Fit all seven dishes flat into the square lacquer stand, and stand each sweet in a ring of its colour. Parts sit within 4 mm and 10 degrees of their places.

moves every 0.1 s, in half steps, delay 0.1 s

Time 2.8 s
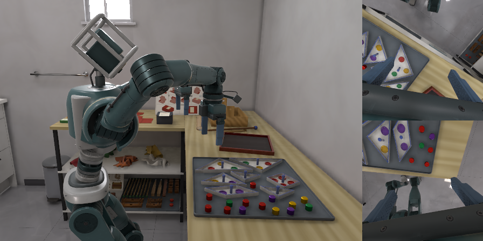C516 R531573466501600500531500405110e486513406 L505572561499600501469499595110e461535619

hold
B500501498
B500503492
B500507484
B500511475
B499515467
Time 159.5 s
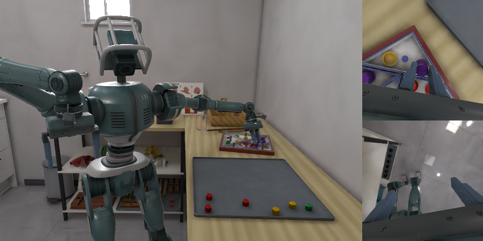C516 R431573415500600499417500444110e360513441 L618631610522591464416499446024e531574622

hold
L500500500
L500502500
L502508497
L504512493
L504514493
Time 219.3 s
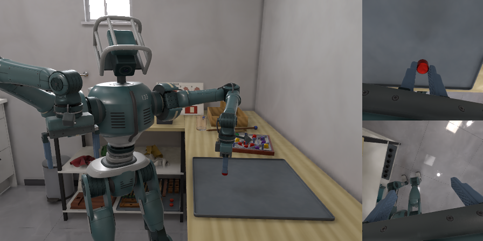C516 R431573415500600500417500444110e360513441 L555620504500600500480500402024e565552580

L565500591
L564500593
L560500595
L556502598501500498500
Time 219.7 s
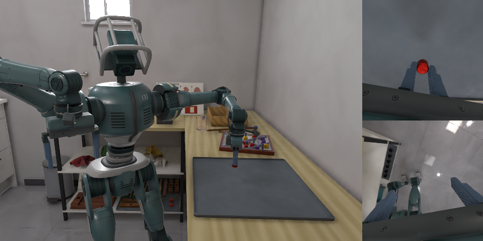C516 R431573415500600500417500444110e360513441 L569620524500600500480500402024e556560600

L553502598e445538572
L550500601e444540562
L544500602
L540502604
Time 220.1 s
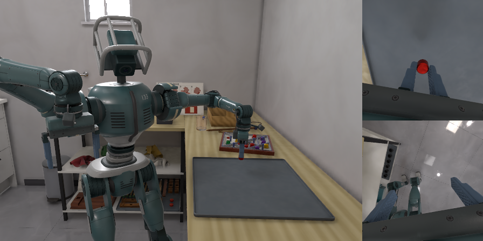C516 R431573415500600499417500444110e360513441 L581620548500600500480500402024e544568614

L539502606
L536500606e449524536
L531500608e453524529
L527500610e454518528
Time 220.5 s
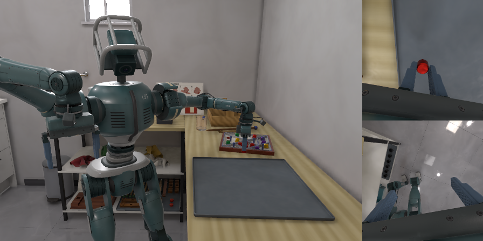C516 R431574415500600500417500444110e360513441 L587621568499600500480500402024e533573621

L522500611e456512524
L519500612
L514500611
L510500614e466502516
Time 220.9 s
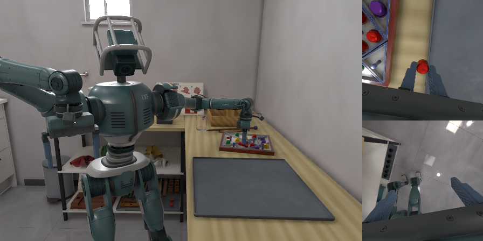C516 R431573415500600499417500444110e360513441 L592621592499600499480499402024e524574626

L506500613e470502514
L503500611e474500512
L500500612e477498509
L494500613e483494508
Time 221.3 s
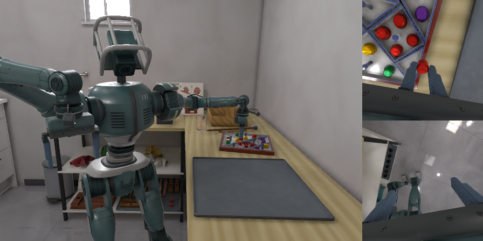C516 R431574415500600500417500444110e360513441 L593621615499600499480499402024e519574629

L492500613e486490507
L490500612e491488506
L485504612e497488505
L483508612e502492501
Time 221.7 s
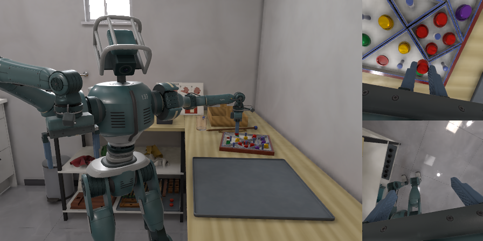C516 R431574415500600500417500444110e360513441 L591621639499600498480498402024e517572630

L480522606
L482538595502500501500
L487548565
L494546532
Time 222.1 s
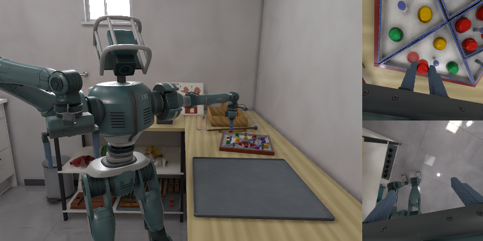C516 R431573415500600499417500444110e360513441 L586627661499600498480498402024e520572629

L499530509
hold
hold
hold
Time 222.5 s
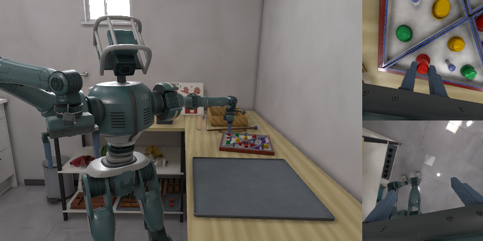C516 R431574415500600500417500444110e360513441 L586632663499600498480498402024e520573628

L502510501
L503518499
L501518498
L500516500501500498500
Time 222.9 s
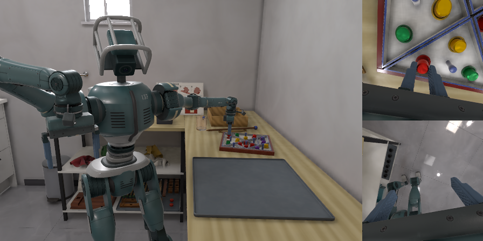C516 R431574415500600499417500444110e360513441 L586634663499600498480498402024e521574628

L499512502
L500510500
hold
hold
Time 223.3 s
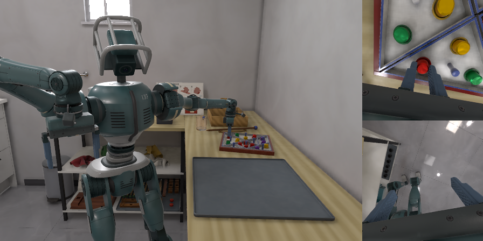C516 R431574415500600499417500444110e360513441 L586637663500600499480499402024e520575628

hold
L500500500500500500505
hold
hold
hold
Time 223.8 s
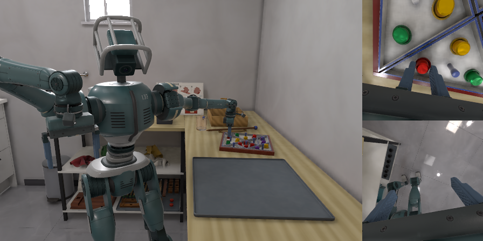C516 R431574415500600499417500444110e360513441 L586637663500600499480499402029e520575628

L500488500
L500464500e497488505
L494436494e484482511
L483414482e467474519
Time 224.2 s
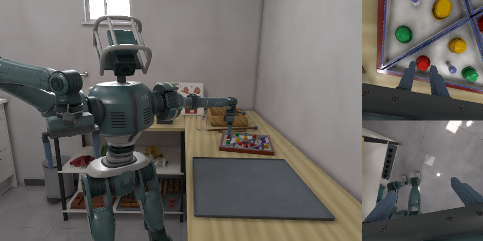C516 R431574415500600499417500444110e360513441 L585627662500600499480499402029e519573629

L468408465e449474524
L454418449
L451438447499500502540
L459458457499500502540
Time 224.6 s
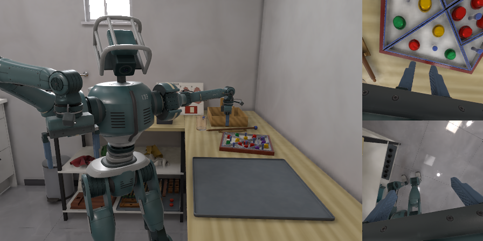C516 R431573415500600499417500444110e360513441 L577612654499600500480500402034e506568634

L475476472499500502540
L489492488498500499540
L498500496498500499540
L501502498499500502540
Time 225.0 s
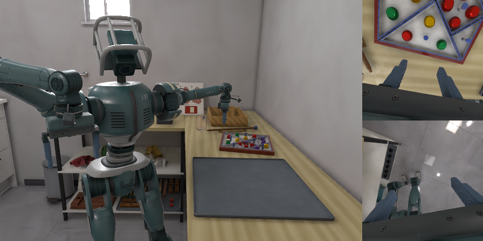C516 R431573415500600499417500444110e360513441 L574609650500600500480500402070e502568634

L501500498499500502540
L500500500
hold
hold
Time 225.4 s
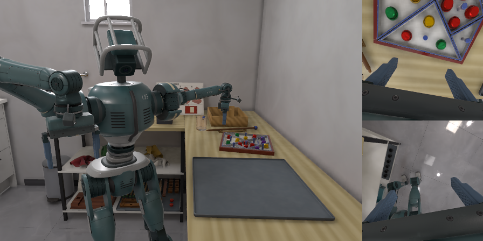C516 R431573415500600499417500444110e360513441 L574609650499600499480499402110e502568634

hold
hold
hold
hold
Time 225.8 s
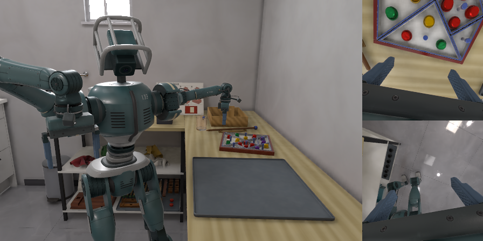C516 R431573415500600499417500444110e360513441 L574609650499600499480499402110e502568634

hold
hold
hold
hold
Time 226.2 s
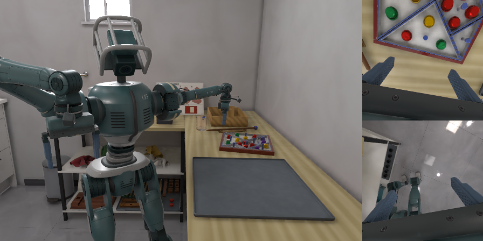C516 R431574415500600499417500444110e360513441 L574609650499600499480499402110e502568634

done
